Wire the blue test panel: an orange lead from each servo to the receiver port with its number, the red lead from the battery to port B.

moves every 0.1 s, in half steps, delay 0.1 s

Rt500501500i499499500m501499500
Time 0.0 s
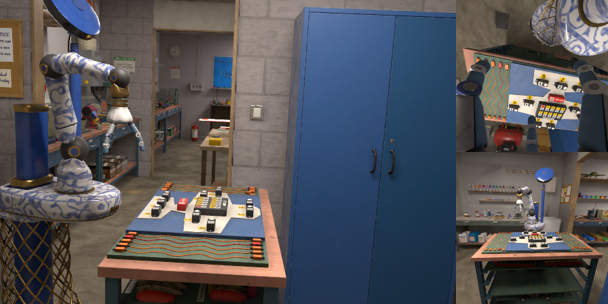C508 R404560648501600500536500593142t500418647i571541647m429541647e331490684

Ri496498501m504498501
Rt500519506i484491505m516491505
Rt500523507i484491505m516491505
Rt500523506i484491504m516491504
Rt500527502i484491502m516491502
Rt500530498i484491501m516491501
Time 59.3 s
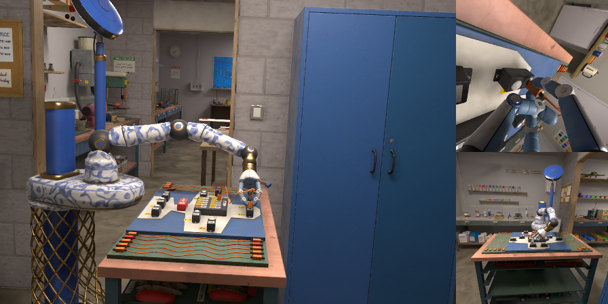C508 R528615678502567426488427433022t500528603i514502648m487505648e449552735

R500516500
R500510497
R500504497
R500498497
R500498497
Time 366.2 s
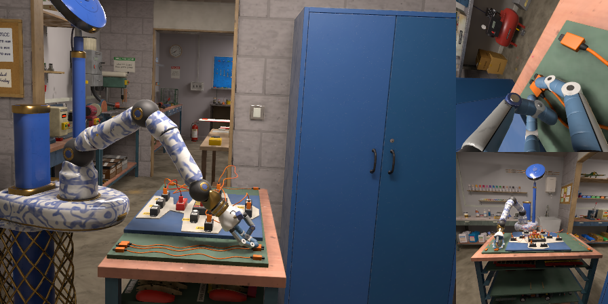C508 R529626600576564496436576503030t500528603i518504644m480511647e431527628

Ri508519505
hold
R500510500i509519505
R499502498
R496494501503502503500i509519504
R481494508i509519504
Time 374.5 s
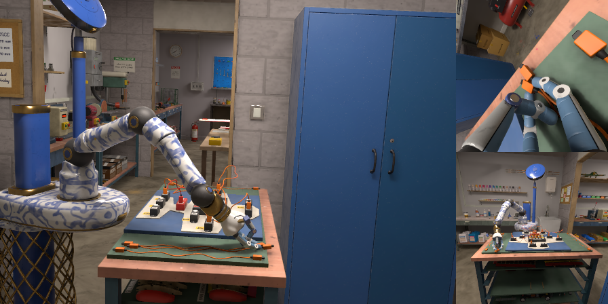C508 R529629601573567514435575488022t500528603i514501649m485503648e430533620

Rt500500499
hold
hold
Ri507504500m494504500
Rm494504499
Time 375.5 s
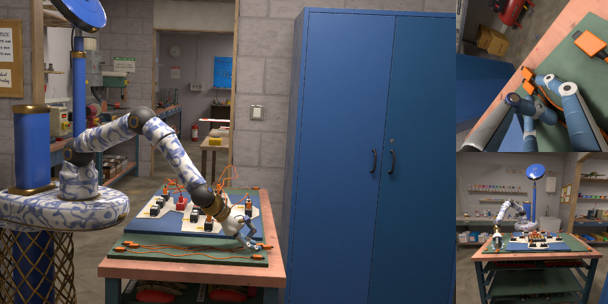C508 R529628601573566514435575488033t500528603i521503648m477506646e430533620

Ri504507504m502503503
Ri502506503m507501502
Ri500506503m509501501
hold
hold
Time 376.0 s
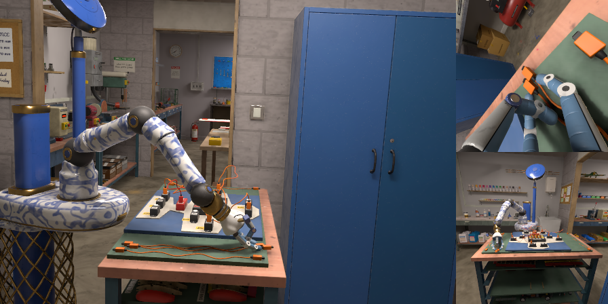C508 R529628600574566514435575488030t500528603i521504650m482506649e430532620

Ri499501499m495500500
Ri501503499m491500499
R503504500501498502500i503505499m491499499
R508500504500488500500i503507499m491500499
R512500506500478500500i502508500m497501500
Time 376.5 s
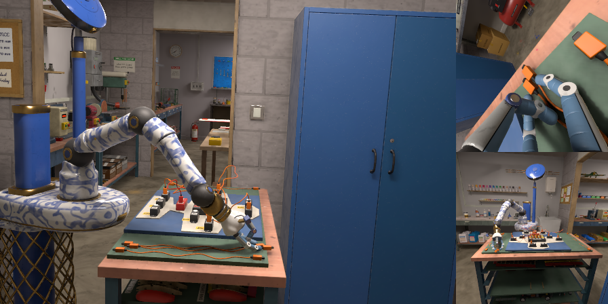C508 R530628601573567516435575486035t500528603i521504648m475505647e430533620

R514502504500478500500i501507501m502501501
R508504504500484500500i499504503m505501501
Ri494501502
Ri492498501m504500500
R500500500500500500500i493498500m502500500
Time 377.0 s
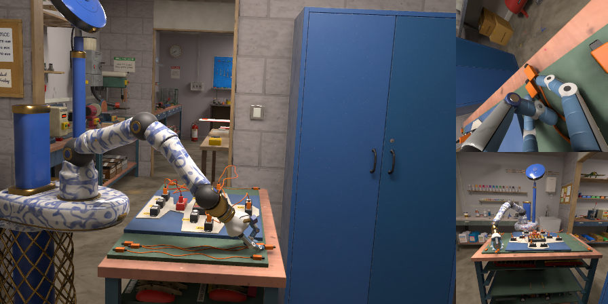C508 R531628601571567524437575478030t500528603i517504649m478505648e432537619

Ri497499501m502502500
Ri502500502m502503501
Ri505500501
Ri505501500m502503501
Rm502503500
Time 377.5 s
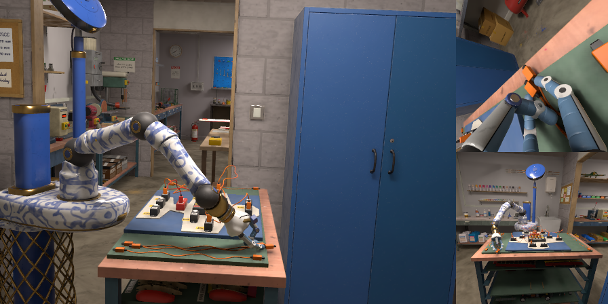C508 R531628601571567524437575478030t500528603i518503650m479506649e432537619

Ri502501499
Rm500504500
Rm499504500
Rm498504500
R500502500m497503500
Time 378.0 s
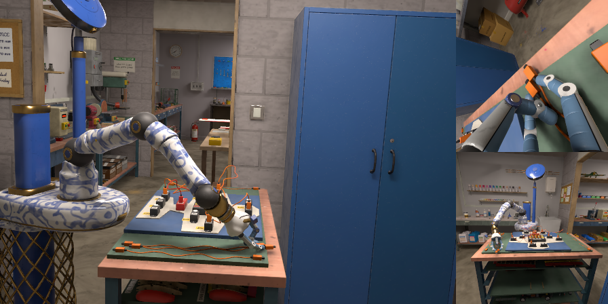C508 R531628601571567524437575478031t500528603i520505649m480507648e432537619

R501504502500498500500m496503501
Rm495502502
R501504502500498500500m494502503
Ri501502501m496502503
Rm498503503
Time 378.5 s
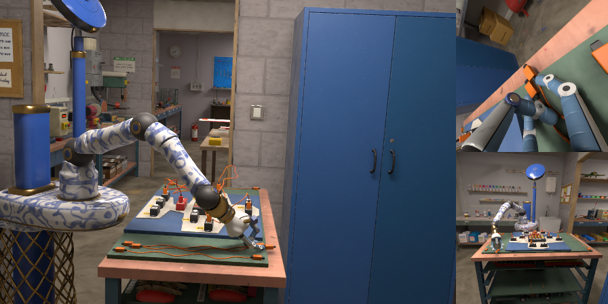C508 R531628601570567525437575478032t500528603i520503649m478505648e432538619

Ri502504502m499505503
R501502502i483502496m514503499
Rm516505498
Ri485502496m514505498
Ri495502499m508507499
Ri496503500m507508500
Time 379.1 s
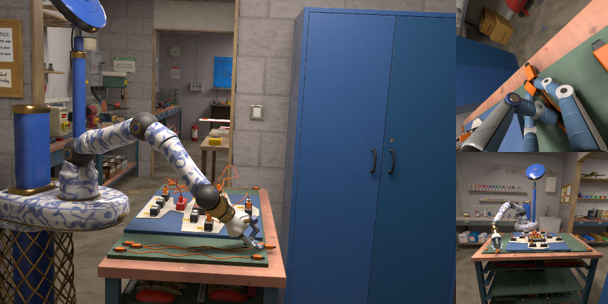C508 R531628602570566525438575478024t500528603i514505648m483505649e432538619

Ri498503500
Ri499502500m506508500
Ri499502500m505508500
Ri500502500m504509500
Ri501502501m503509501
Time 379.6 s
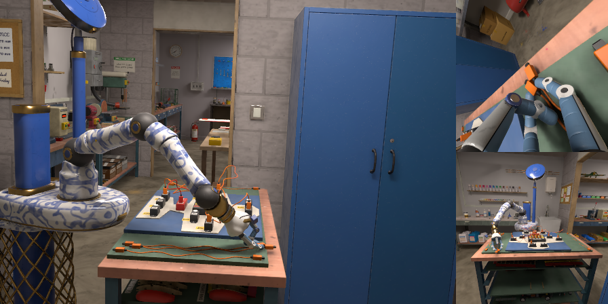C508 R532628602571566525438575478025t500528603i515505649m484505649e432537619

Ri502502501m502510501
Ri502502501m500510501
Ri503502501
Rm498511502
hold
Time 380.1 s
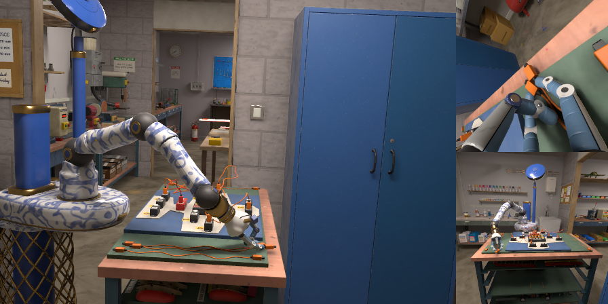C508 R532628602571566525438575478027t500528603i517505649m484506649e432537619

hold
Ri484496493m516494493
hold
Rm515495493
Ri487499495m513499495
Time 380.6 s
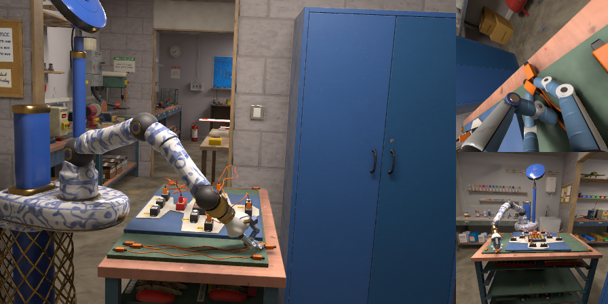C508 R531629601570566525437575478023t500528603i515503648m486503648e432538619

hold
Ri487500495
hold
hold
hold
hold
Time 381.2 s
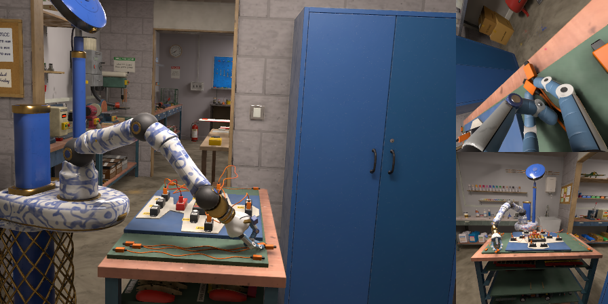C508 R532628601570567525437575477023t500528603i515503648m486503648e432538619

Rt500500499i484497493m515497493
Ri484496492
hold
hold
Rt500500501
hold
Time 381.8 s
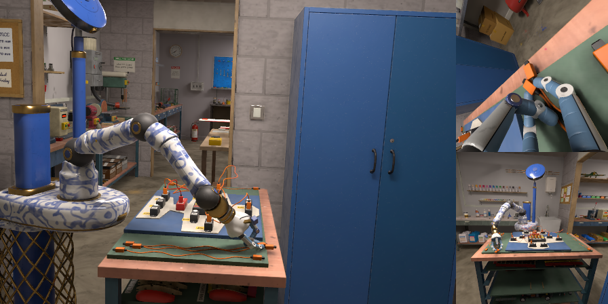C508 R532629602570567525437575477022t500528602i515502648m486501647e432538619

Rt500500499
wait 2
R500496500
R500488500
R500474500
R498460501t500500501
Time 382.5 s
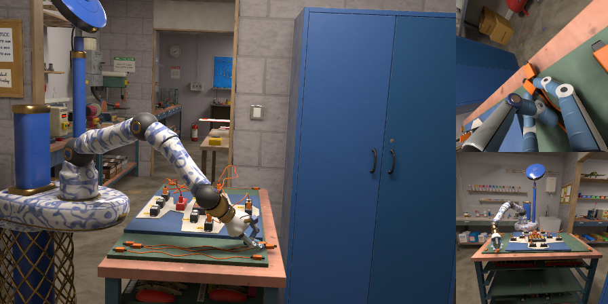C508 R532627601570567525437575477022t500528601i514502647m486501647e432537619

R498440504496498501500
R496422511491496502500t500500501
R490410523483494504500t500499498
R481410541475492507500
R472418561466488509500
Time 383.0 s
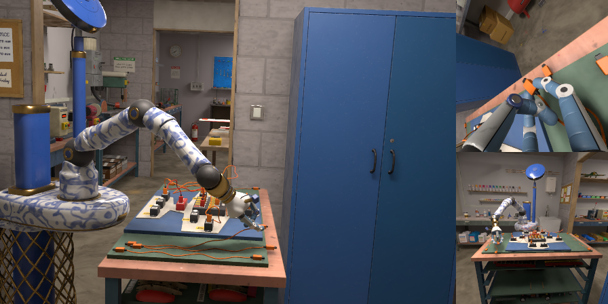C508 R530608605568570521437571469021t500528601i514502647m486501647e427520629

R463428579460486511500
R454442596457484514500
R449454608456482515500
R445462614454482516500
R445464616455482518500
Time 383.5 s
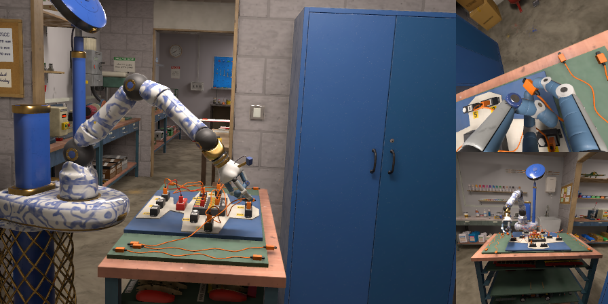C508 R519592628559581502437547438021t500527600i514502647m486501647e415501657

R443464618457482520500
R445466616456482522500
R445464616456482522500
R445464616458480524500
R445464616459480526500
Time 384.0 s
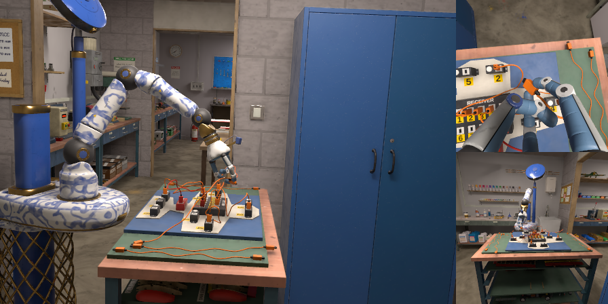C508 R506584655547586481444513419021t500527600i514502647m486501647e403497682

R445466616459482526500
R446466618460482527500e466530582
R447470615461482529500
R452484609461480531500
R456502598462480533500
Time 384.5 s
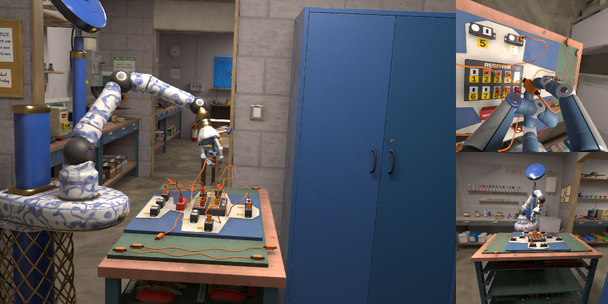C508 R491575685533585458460472413021t500527600i514502647m486501647e392502703

R464530580467484532500
R472556561471486528500
R482582538478488523500
R489598519484492518500
R496602508490496510500
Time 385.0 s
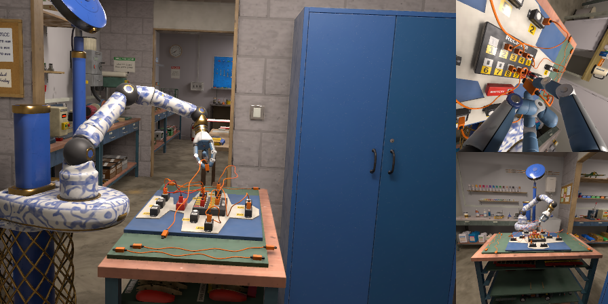C508 R482587704519576438485440422021t500527600i514502647m486501647e397520719

R500594503495498507500
R499572498
R499554498
R499534498
R500522500
